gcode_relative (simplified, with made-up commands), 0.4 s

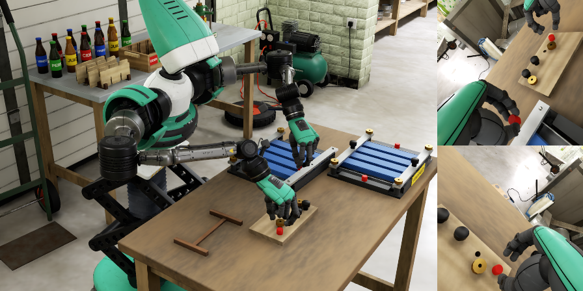R 575 -246 65, -1 1 -100, 100 0 -1, 28, tips 15 25 124, 23 69 126, 6 68 125, -10 41 66, -21 39 59. L 534 23 96, 2 -1 -100, -79 61 -2, 8, tips 15 -35 124, 25 -57 125, 6 -58 125, -10 -43 56, -22 -42 51. Base. Camera 995 -1469 940, -40 80 -45, 90 44 0

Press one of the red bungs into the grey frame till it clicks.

T1 G91 G1 X0.5 Y0.0 Z-1.5 A0.0 B0.0 C0.0 S27.9
T2 G91 G1 X-20.5 Y91.2 Z-1.1 A-0.2 B-0.4 C0.1 S0.0
